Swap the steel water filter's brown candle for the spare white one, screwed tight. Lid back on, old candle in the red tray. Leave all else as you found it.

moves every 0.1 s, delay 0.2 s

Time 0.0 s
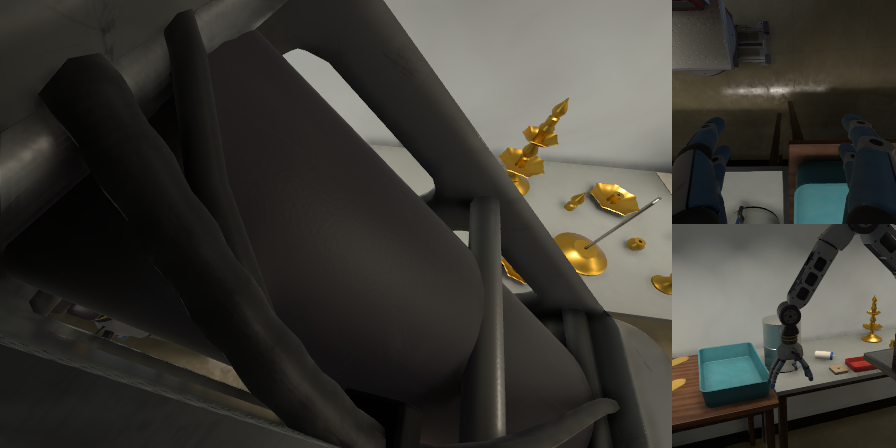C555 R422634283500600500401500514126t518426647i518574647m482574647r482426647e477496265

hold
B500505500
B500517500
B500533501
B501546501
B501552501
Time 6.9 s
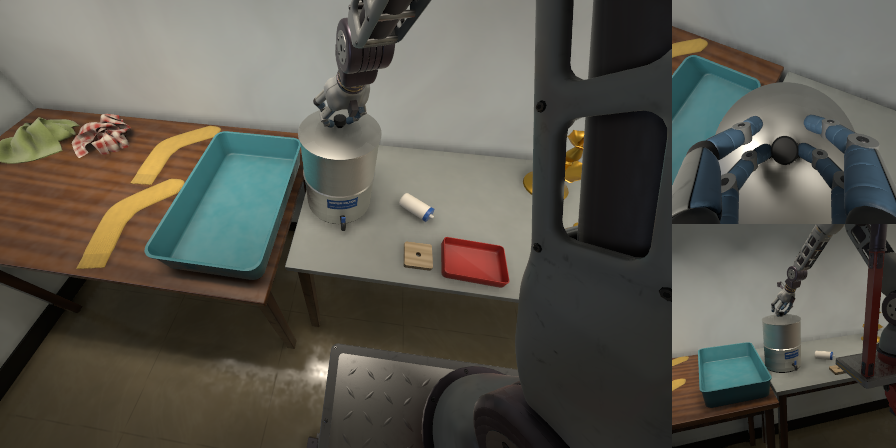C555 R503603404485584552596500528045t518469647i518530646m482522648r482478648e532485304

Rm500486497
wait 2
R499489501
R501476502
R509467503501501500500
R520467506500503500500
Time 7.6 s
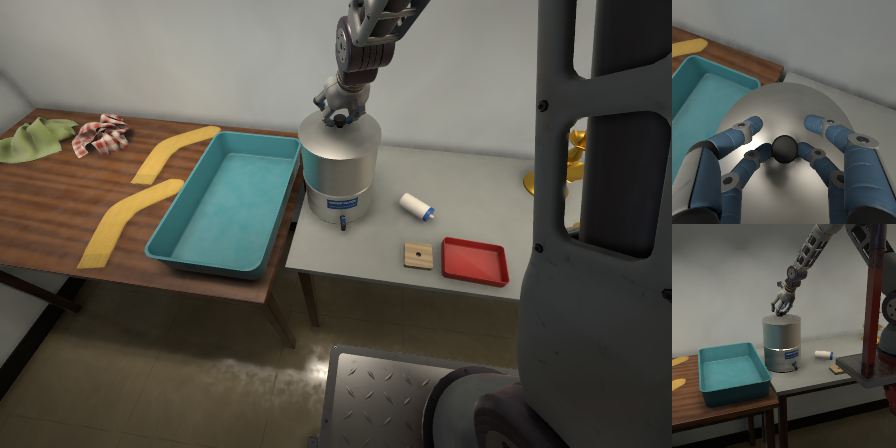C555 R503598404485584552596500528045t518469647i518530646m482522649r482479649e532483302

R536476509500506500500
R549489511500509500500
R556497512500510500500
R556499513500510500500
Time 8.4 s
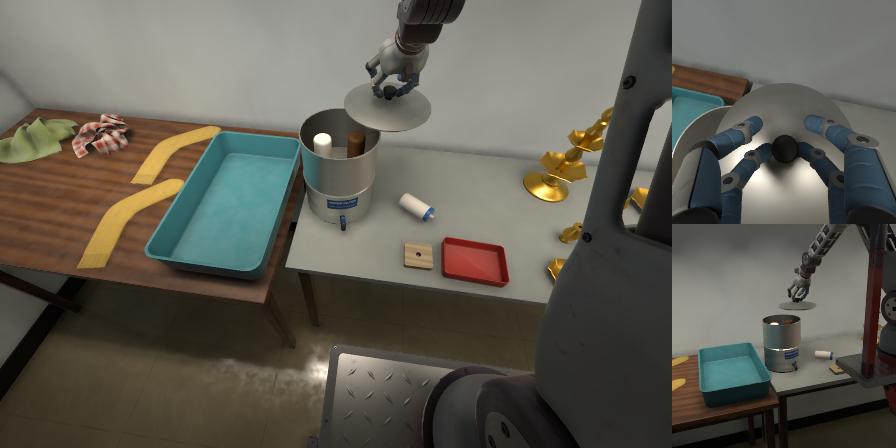C555 R542588413497584554600500505045t518469647i518530646m482522649r482479649e547481301

R557499513500510499500
R557500513500509499500
R556501514500509500500
R555503516500509500500
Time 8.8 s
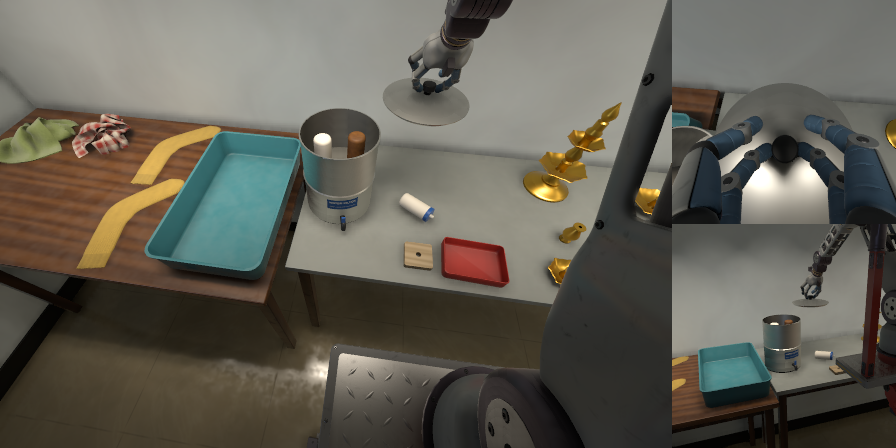C555 R567588418505584554600500491045t518469647i518530646m482522649r482479649e556484305

R554509517500508499500
R553516515501508499500
R549525513501507500500
R544534510500506500500
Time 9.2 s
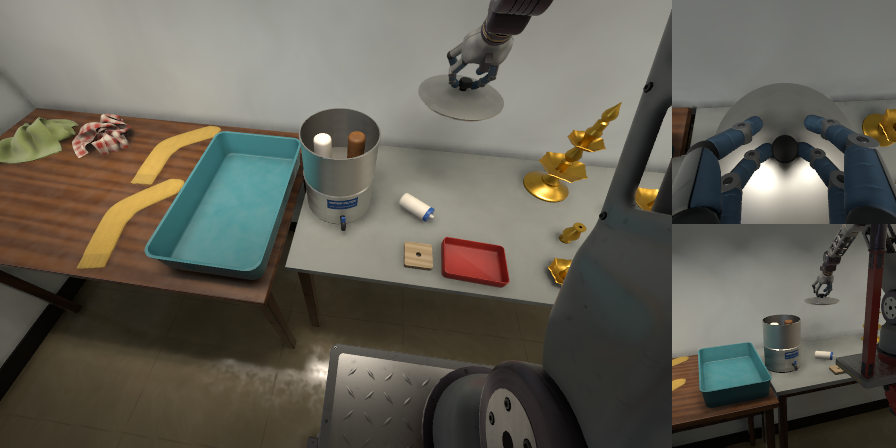C555 R591592425512584553598500478045t518469647i518530646m482522649r482479649e565491312

R535544507500505500500
R526550503500504499500
R517554500500503499500
R509556498
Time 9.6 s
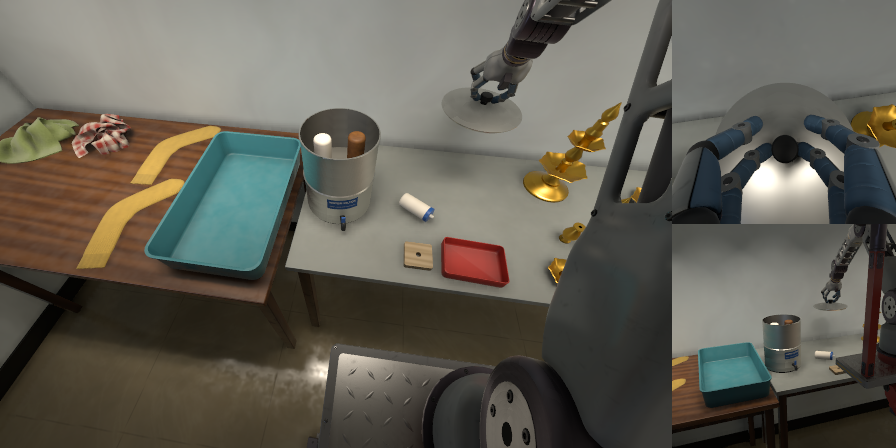C555 R607610428516584552596500471045t518469647i518530646m482522649r482479649e574503322

R504558498
R501558498
R500558499
R499557500
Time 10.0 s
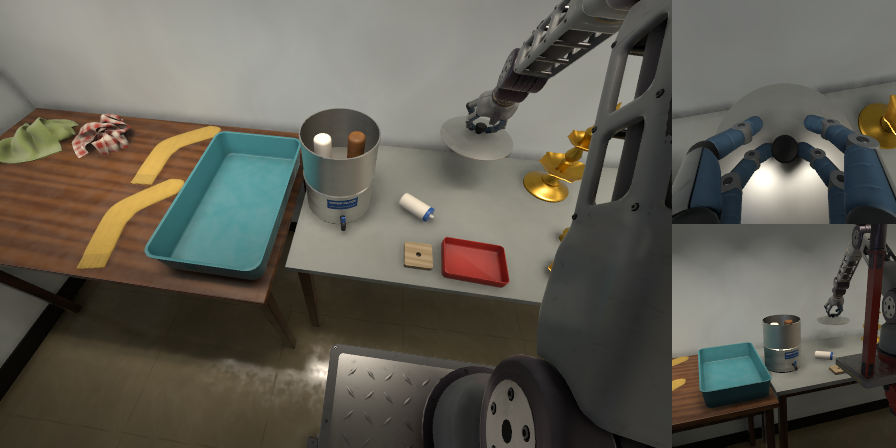C555 R609635428516584551595500470045t518469647i518530646m482522649r482479649e578517330

R500556500
R500551500
R500540500
R500529500
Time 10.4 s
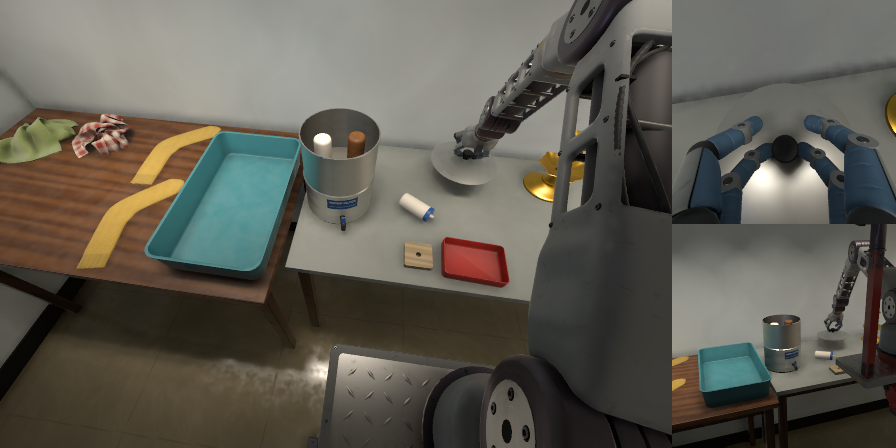C555 R609657427516584551595500470045t518469647i518530646m482522649r482479649e580534338

R500519500
R500513499
R500505500
R500502500
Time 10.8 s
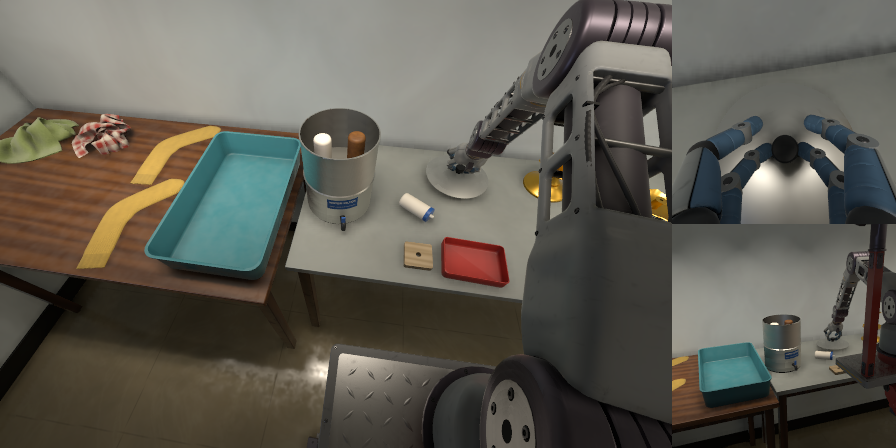C555 R609669427517584551595500470045t518469647i518530646m482522649r482479649e581541340

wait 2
Rm500493498r500507498
R500501499m500499500r500501500
Rt500499500i500501500m500501500r500499500
R499499499
R498490495t500498500i500502500m500501500r500499500
R496477491500501501500t500498500i500502500m500501500
R488465489498503503500t500496500i500504500m500504499r500496499
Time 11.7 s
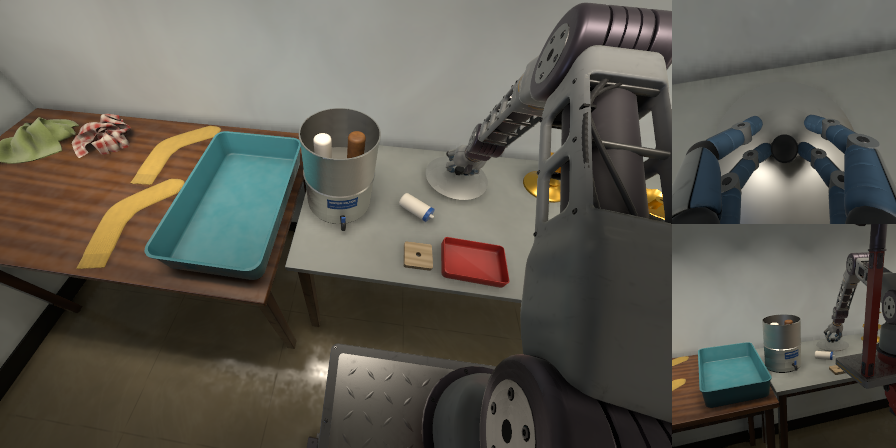C555 R609668426517584552595500470047t518468647i518531646m482524650r482478649e581539339

R478459489495505507500t500497500m500504498r500496498
R469455491492508509500t500499500i500502500m500505498r500494498
R462453492491510511500t500501500i500499500m500506498r500493498
R459453492491511511500t500503500m500504499r500495499
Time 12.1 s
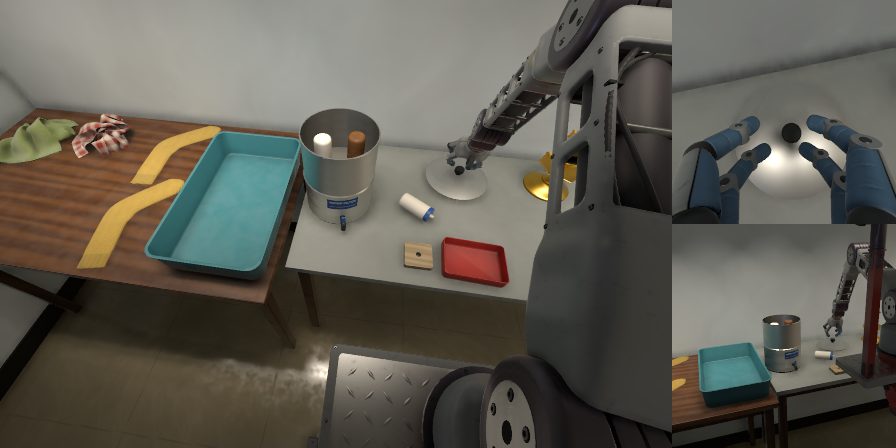C555 R602653422513587547593505464053t518465647i518534646m482526648r482475648e576523335

R457453492491511510500t500503500i500497500
R456455492491512509500t500503500
R455455491491512508500t500502500
R454457490491512507500i500498500
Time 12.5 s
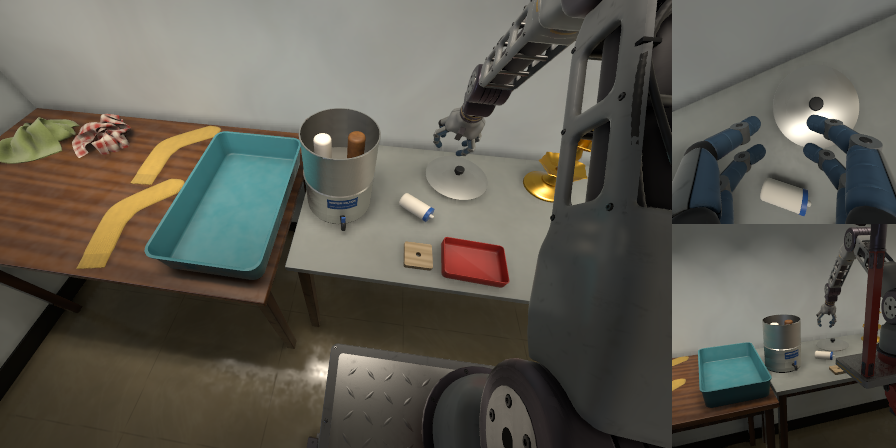C555 R582631418506594533583513446048t518468647i518532646m482531647r482469647e565509328

R452459489492512507500
R450462489492513506500
R449464488492513505500
R447469486492512504500
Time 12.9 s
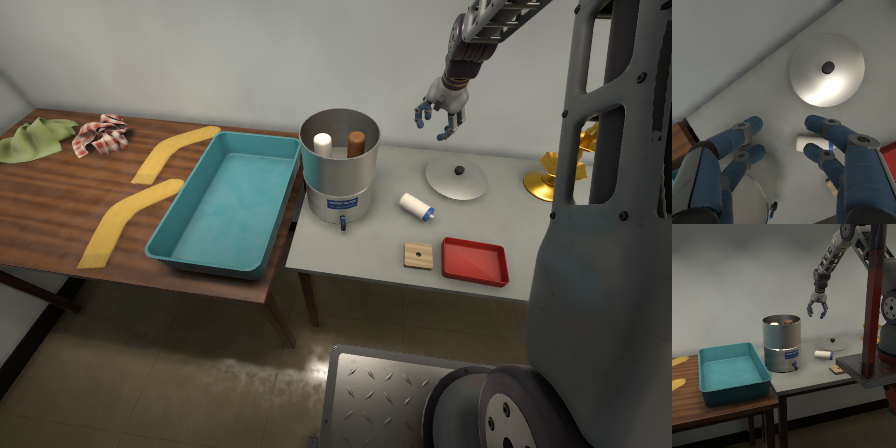C555 R562614413502598521571514430045t518469647i518531646m482531647r482469647e555499322

R445474484492511504500
R442480483492511503500
R442487482493511502500
R446494483493509501500
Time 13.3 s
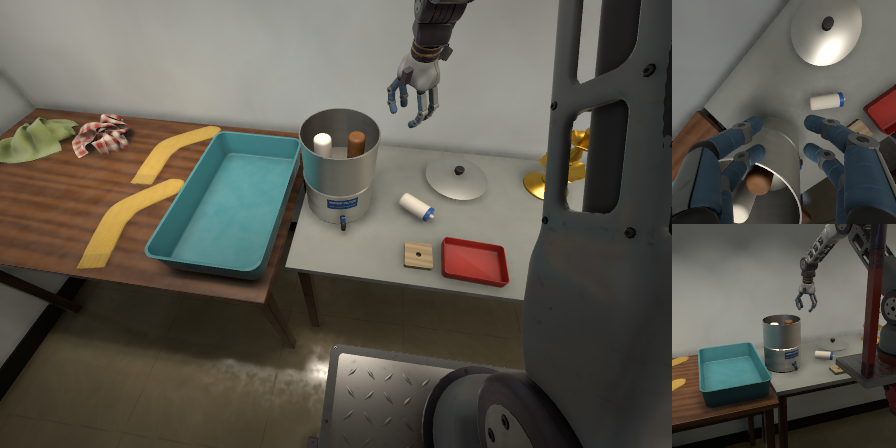C555 R538602406500600510557508418045t518469647i518530646m482531647r482469647e544494317

R454500485494506500500
R467503489496504500500
R479502492497502500500
R489502496498501501500
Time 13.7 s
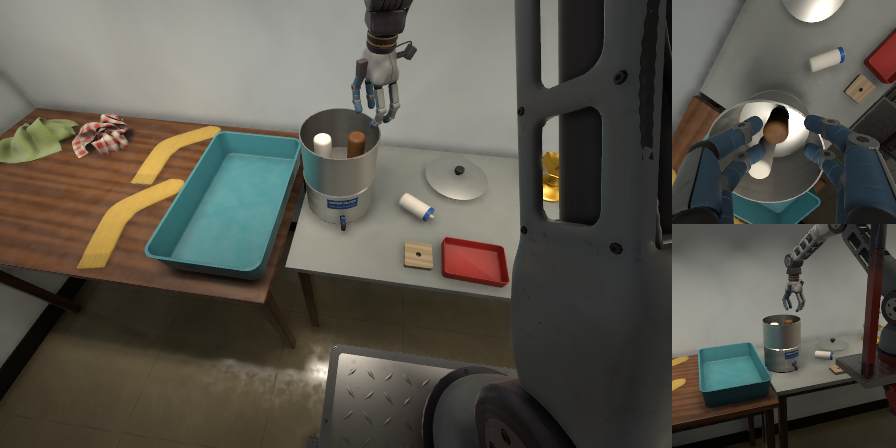C555 R518601400500600502548502412045t518469647i518530646m482531647r482469647e535494316

R493502498499501501500
hold
hold
hold
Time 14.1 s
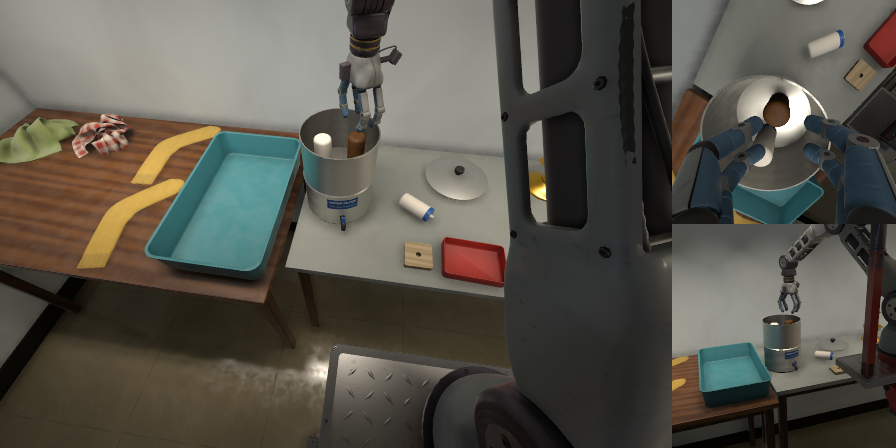C555 R515602398500600500546500411045t518469647i518530646m482531647r482469647e533495316

hold
hold
hold
R501500500
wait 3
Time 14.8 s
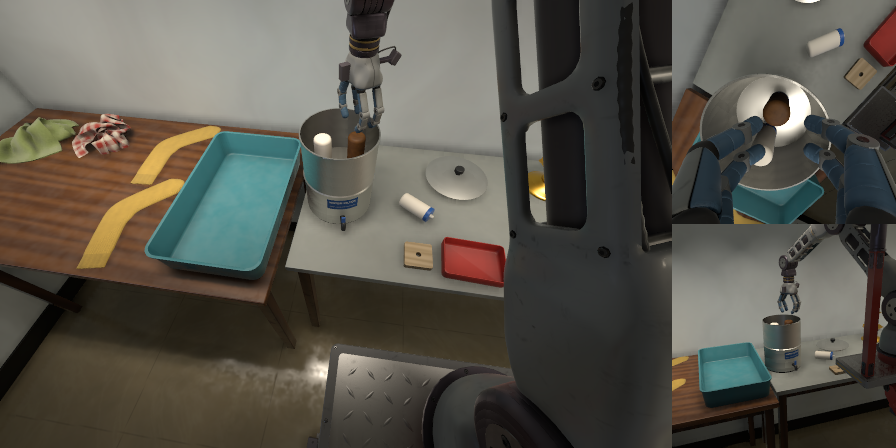C555 R515602398500600500546500411045t518469647i518530646m482531647r482469647e533495316

R501508503
R502518506
R503524508500501500500
R502524508
R501523506
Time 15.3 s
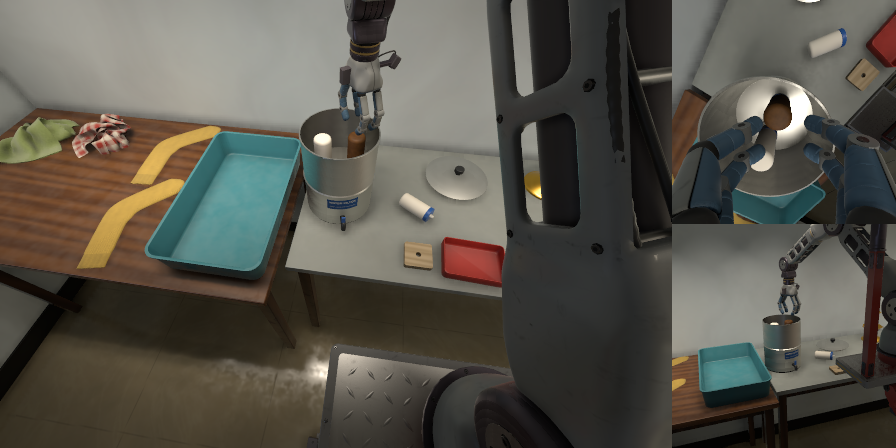C555 R516608400500600500546500411045t518469647i518530646m482531647r482469647e533498320

R501520503
R501515501
R500512501
R500508500
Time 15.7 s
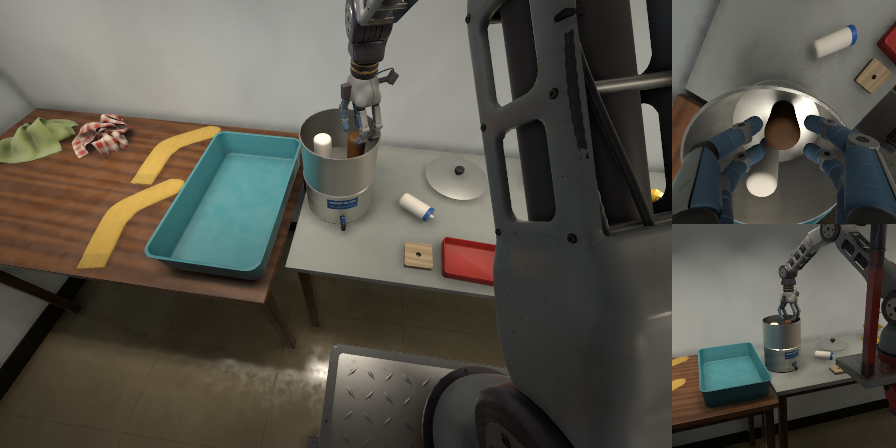C555 R516616402500600500545500411045t518469647i518530646m482531647r482469647e533503324

R500505500
hold
hold
hold
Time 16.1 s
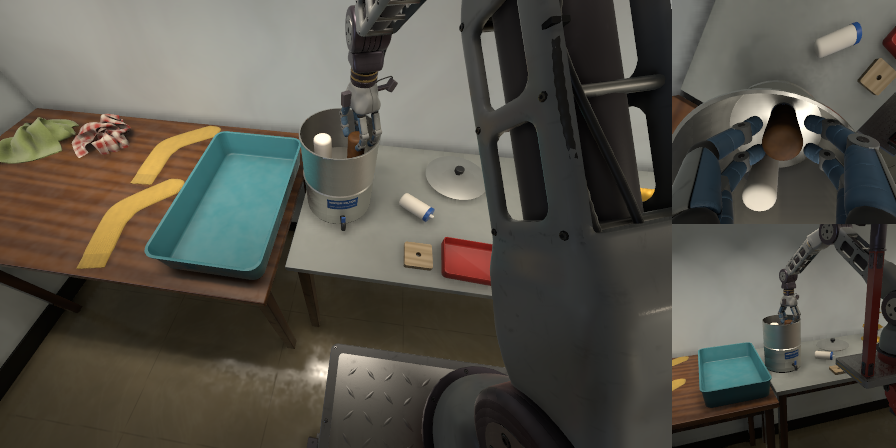C555 R516619402500600500545500411045t518469647i518530646m482531647r482469647e532504324

R498502500t500504500i500497500m500496500r500504500
R497504499t500505500i500496500m500494500r500505500
R497504499t500505500i500496500r500505500
R498503499t500505500i500496500m500494500r500505500
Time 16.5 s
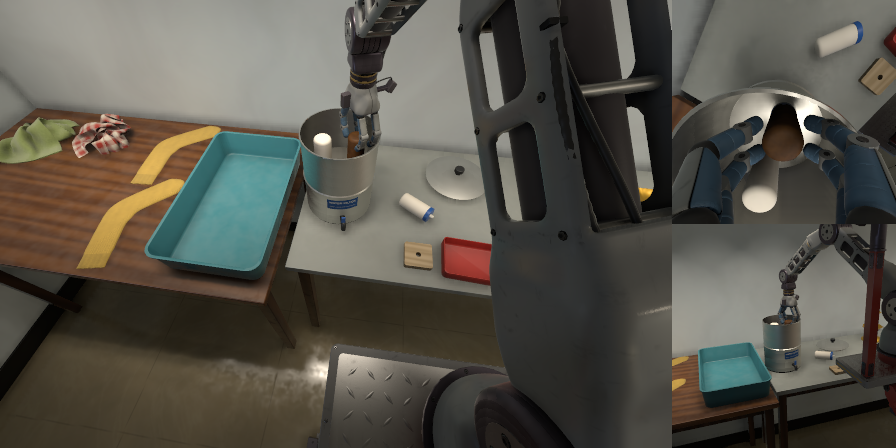C555 R515620402500600500546500411040t518472647i518529646m482528647r482472647e532505325

Rt500505500i500496501m500495500r500505500
Rt500501500i500496501
Rt500505499i500494499m500493498r500506499
R500501500t500515495i500481493m500479492r500519493
R500502500t500519493i500476490m500474489r500525490
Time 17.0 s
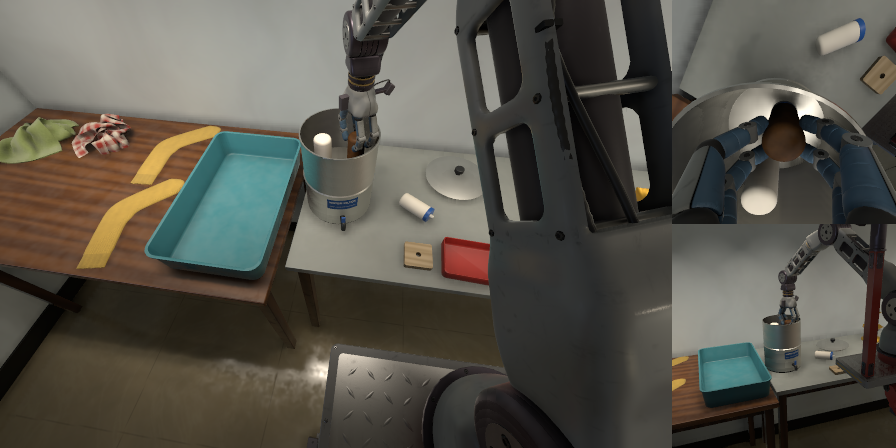C555 R515621402500600500546500411032t519476647i518524647m482523647r482476647e532505325

R500503500500498500500t500513495i500484494m500482493r500517493
R500502500500487500500t500511497i500487496m500484495r500514496
R500502500500473499500t499510497
R500502500500459499500t499512496i500484495m500483494r500516495
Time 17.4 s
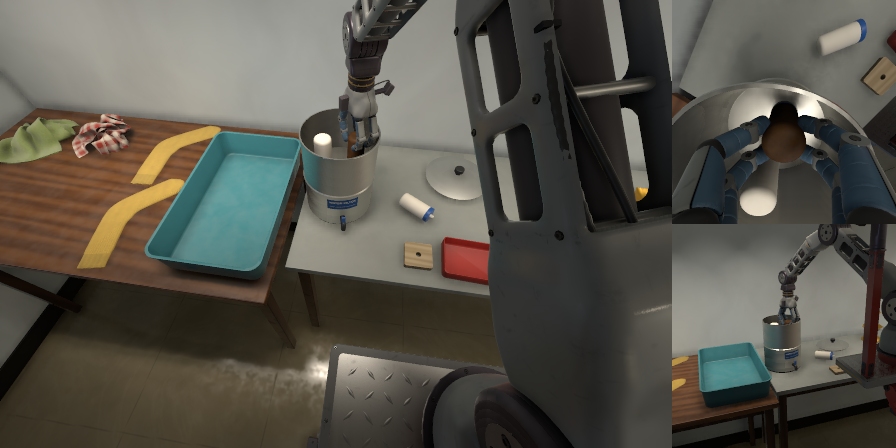C555 R515621402500600500552501415029t519478646i518523646m482521646r482478646e532505325

R500502500500450500500i500482494m500481494r500518494
R500502500500446500500t499513495m500481493
R500501500500445500500r500517494
R500501500500444499500t499512496i500483494m500482494r500516494
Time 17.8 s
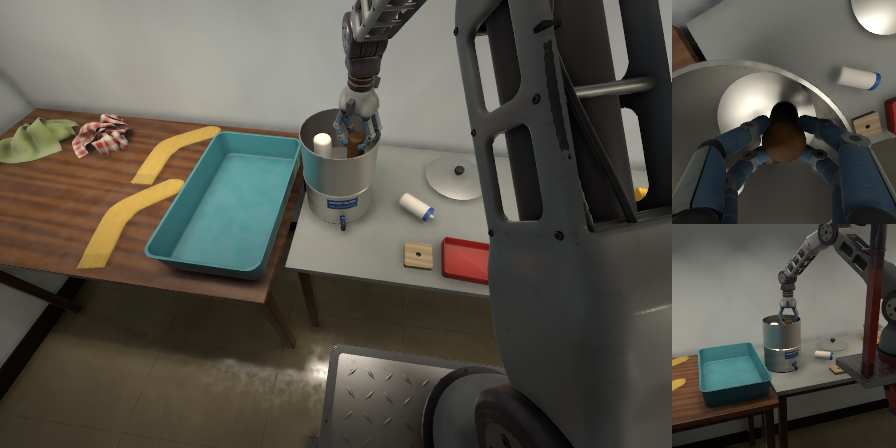C555 R515621402500600500594500466029t519478646i518523646m482522646r482479646e532505325

R500501500500445499500
R500501500500445500500
R500501500500445500500
R500501500500445500500
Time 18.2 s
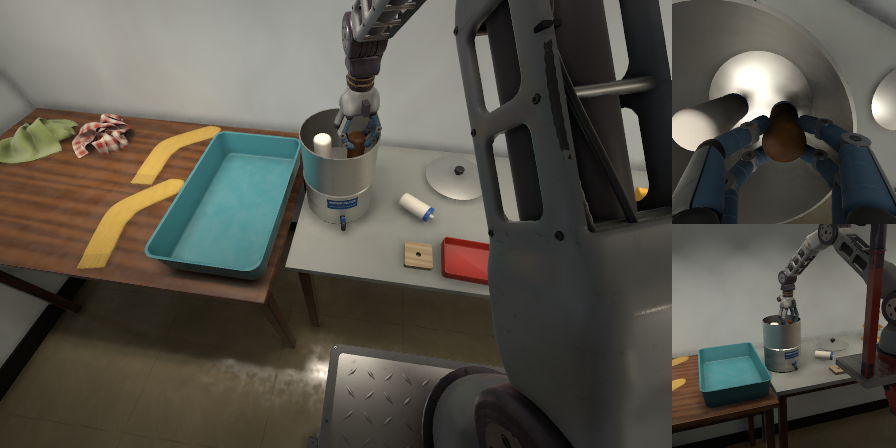C555 R515621402500600500589500546029t519478646i518523646m482522646r482479646e532505325

R500501500500445499500
R499501500500445499500
R499501500500445500500
R499501500500445500500
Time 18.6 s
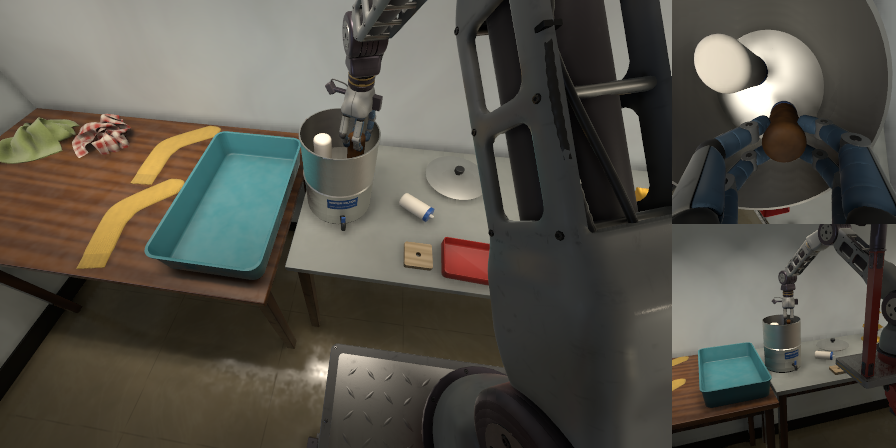C555 R515621402500600500518500598029t519478646i518523646m482522646r482479646e532505325

R499501500500446500500
R499500500500446499500
R499500499500445499500
R499500499500445500500
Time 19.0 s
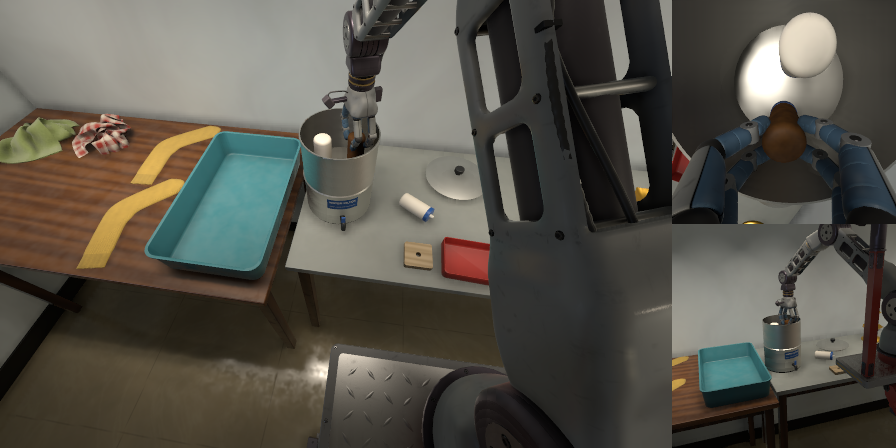C555 R515621402500600500441500581029t519478646i518523646m482522646r482479646e532505325

R499500499500445500500
R499500499500445500500
R499500499500446500500
R500500499500446499500i501483494m501481493r501517494
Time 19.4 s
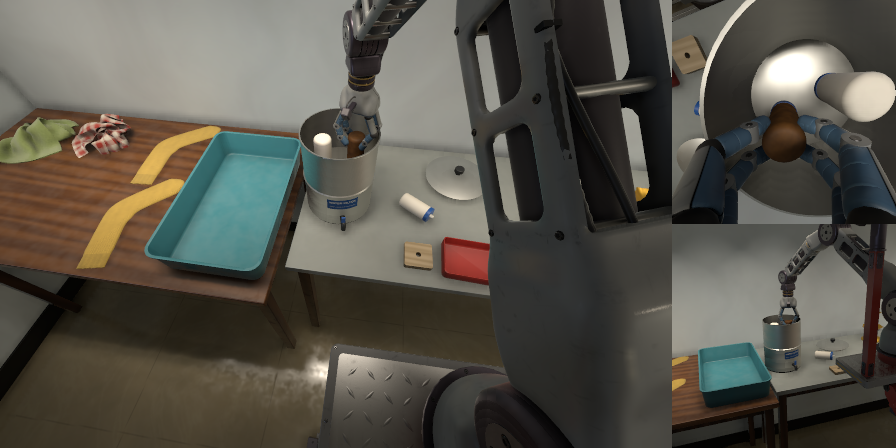C555 R515621402500600500403500523029t519478646i518523646m482522646r482479646e532505325

R500500499500445499500
R500500499500445500500
R500500499500446500500
R500500499500446500500
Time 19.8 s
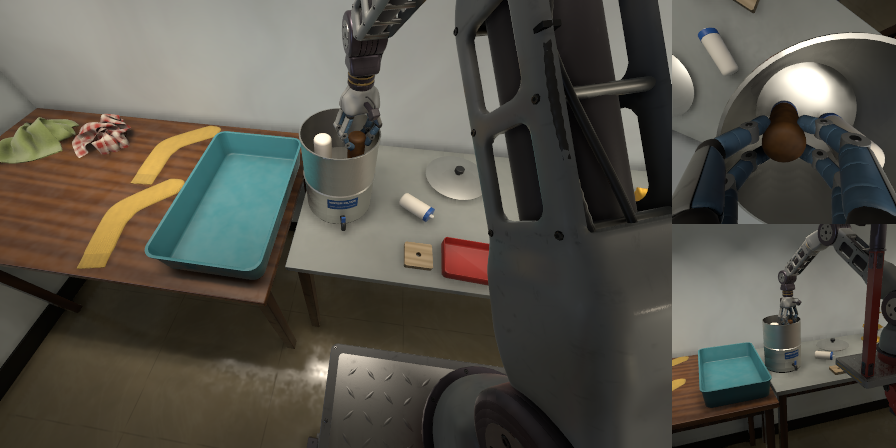C555 R515620402500600500422500437029t519478646i518523646m482522646r482479646e532505325

R500499499500447500500i501482494m501481493r501517494
R500499499500454500500
R500499499500464500500i501483494m501481493r501517494
R500499499500480500500i501483494m501481493r501517494
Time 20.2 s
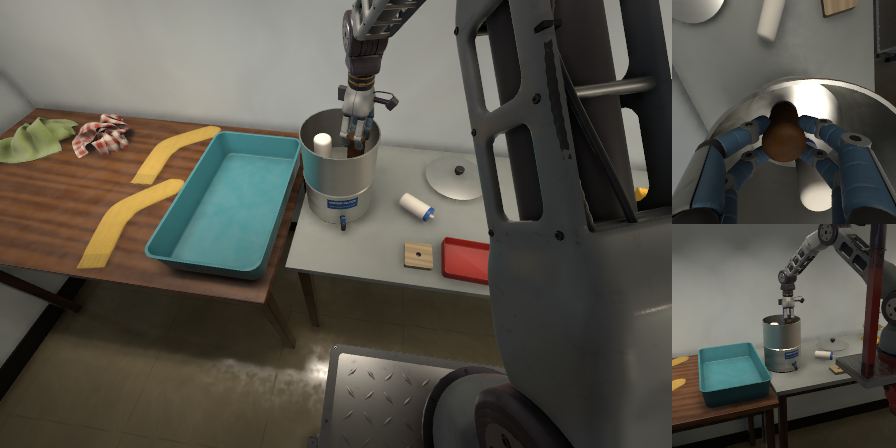C555 R515620402500600500483500401029t519478646i518522646m482521646r482479646e532505325

Ri501483494m501481493r501517494
R500500499500499500500i501483494m501481493r501517494
Ri501483494m501482493r501517494
Rt499510497i501487496m501486496r501513496
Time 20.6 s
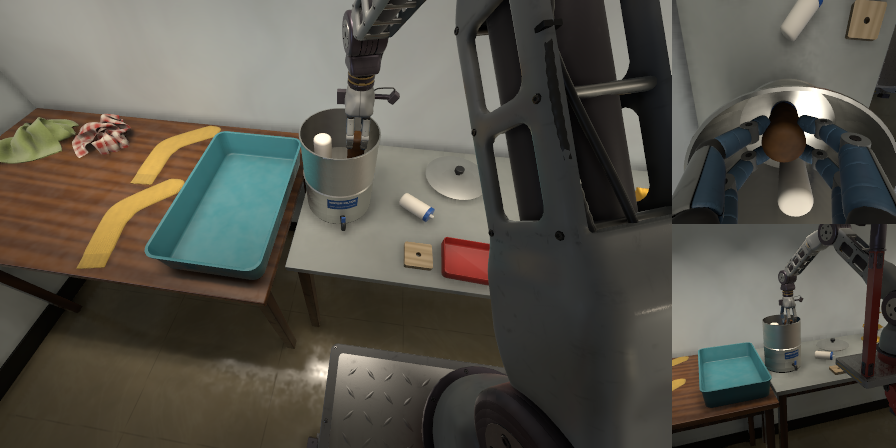C555 R515620402500600500495500400031t519477646i518523646m482522647r482477646e532505325

R501499500t500503499i500496499m500495499r500504499
R501498500t500499500i500501500m500501500r500499500
hold
R500497500i500501500m500501500
R500495500t500499500i500501500r500500499
R500493500500502500500t500497500i500503500m500502500r500498500
R500493500500514500500t500494500i500506500m500507500r500494500
R500493500500527500500t499494500m500508500r500493500
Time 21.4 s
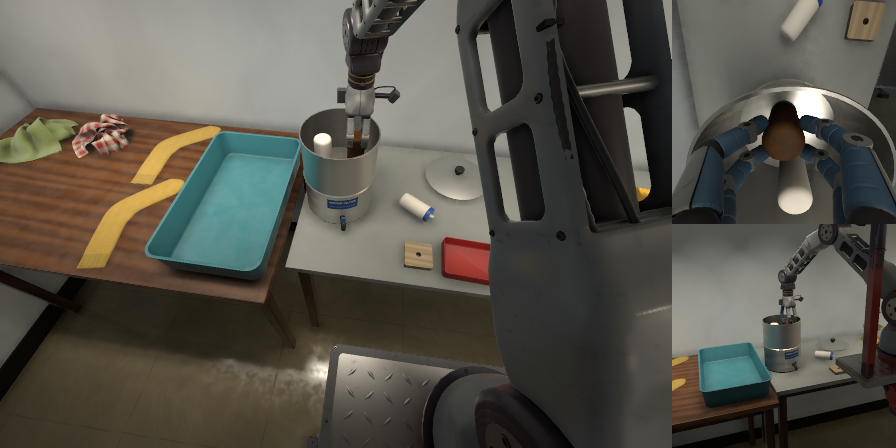C555 R515619402500600500494500400035t519475647i518525646m482524647r482475646e532504324

R501493499500540500500t499497500m500505500r500495500
R501493499500549500500
R500496500500553500500
R500498500500554500500
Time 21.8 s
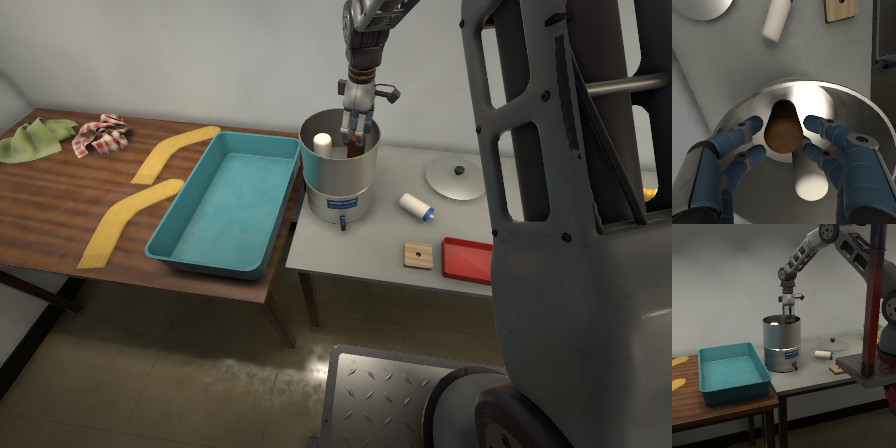C555 R515616402500600500450500413045t519469647i518530646m482531647r482469646e532502323

R500500500500555500500
R500500500500554501500
R500500500500554501500
R500500500500554500500
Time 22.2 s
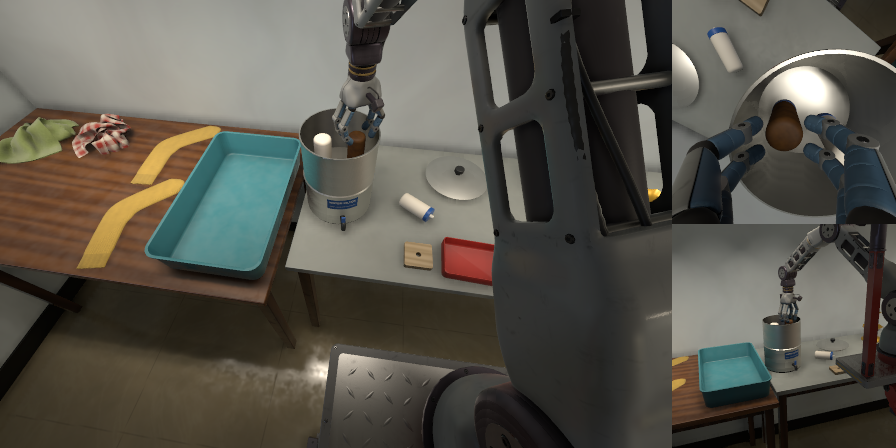C555 R515615402500600500403500477045t518470647i518531646m482531647r482469646e532502323

R500500500500554500500
R500500500500554501500
R500500500500554501500
R500500500500554500500
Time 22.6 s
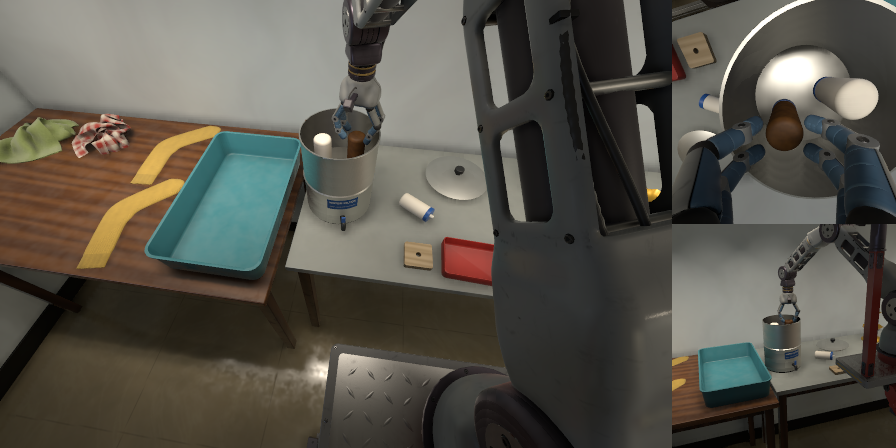C555 R515615402500600500416500554045t518470647i518531646m482531647r482469646e532502323

R500500500500554500500
R500500500500554501500
R500500500500554501500
R500500500500555500500
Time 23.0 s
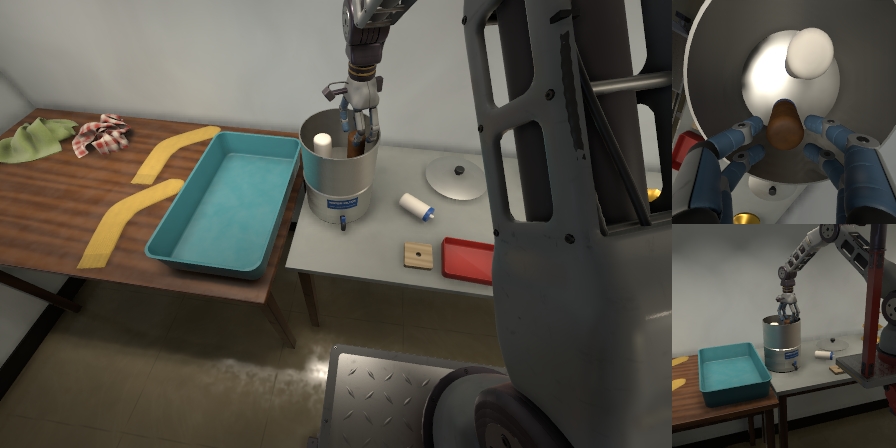C555 R515615402500600500491500600045t518470647i518531646m482531647r482469646e532502323

R500500500500555500500
R500500500500554500500
R500500500500554500500
R500500500500554501500
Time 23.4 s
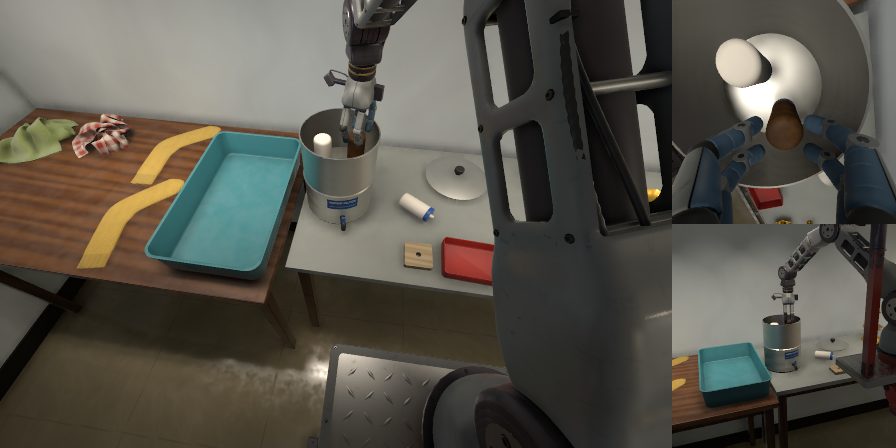C555 R515615402500600500567500575045t518470647i518531646m482531647r482469646e532502323

R500500500500554501500
R500500500500554500500
R500502500500554500500
R500503500500554500500
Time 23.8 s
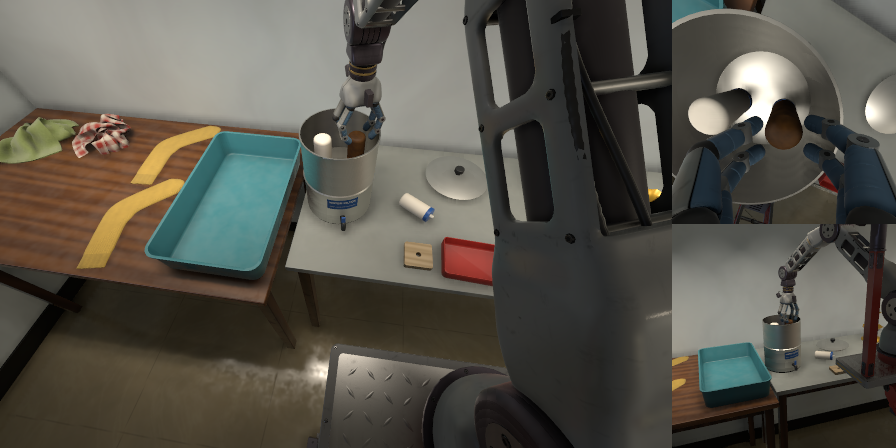C555 R515615402500600500600500503045t518470647i518531646m482531647r482469646e532502323

R500506500500554500500
R500507500500552500500
R500507500500545500500
R500506500500535500500
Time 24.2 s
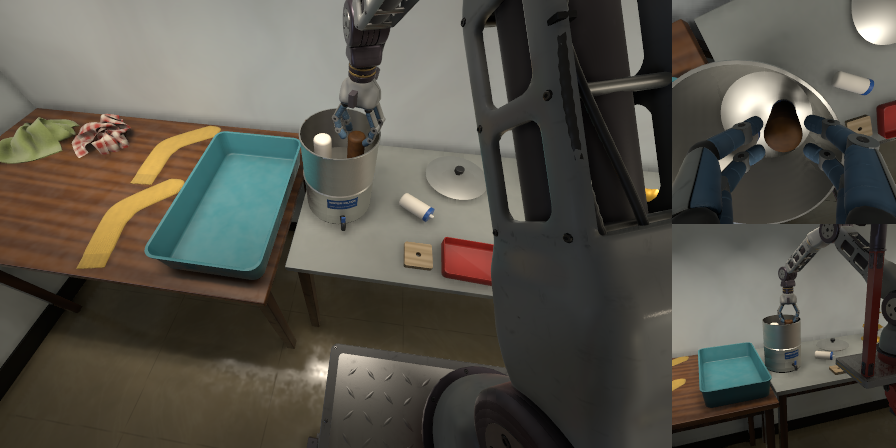C555 R515617402500600500572500431045t518470647i518530646m482531647r482469646e532503324

R500503500500520500500
hold
hold
hold
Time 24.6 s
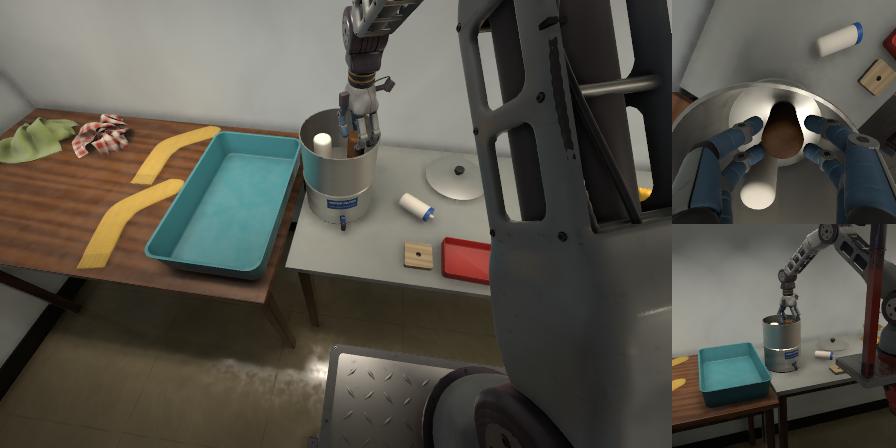C555 R515619402500600500545500411045t518470647i518530646m482531647r482469646e532504324

R499502500t500502500i500499500m500498500r500501500
R499504500t500505500i500496500m500495500r500504500
R500504500m500495500
Rt500505500i500496500m500495500r500504500
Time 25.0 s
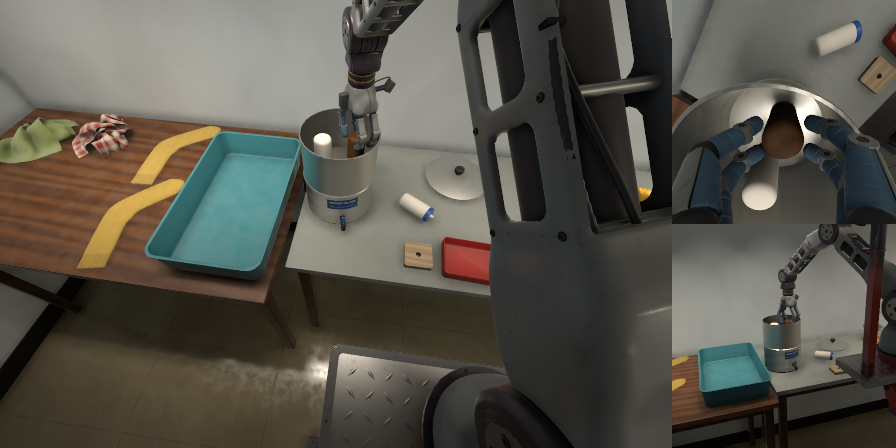C555 R515620402500600500545500411042t518471647i518530646m482529647r482470646e532504324

R500501500t500505500i500496500m500495500r500504500
Rt500501500i500496500m500496500r500504500
Rt500499500i500496501m500497500r500504501
R500501499500498500500t500505498i500495499m500493498r500505499
